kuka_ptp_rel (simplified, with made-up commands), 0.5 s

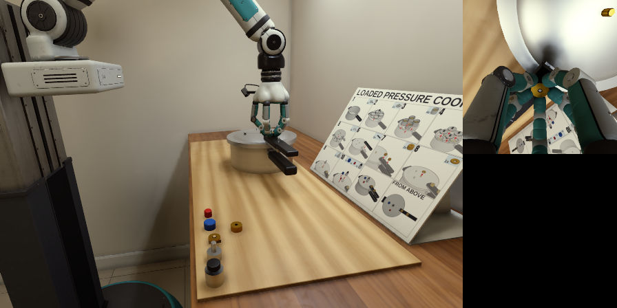R joints 7 47 94 0 39 9, 628 -67 149, 0 0 -100, 96 -27 0, 20, tips 0 -18 145, 17 -5 145, 11 14 146, -11 15 146, -17 -5 146. Torso joints 862. Base. Camera 375 -828 328, 16 94 -30, 98 -18 -4

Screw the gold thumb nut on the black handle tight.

PTP_REL {A1 0.05, A2 0.00, A3 0.01, A4 0.48, A5 -0.14, A6 54.87}
GRIP(5.6)
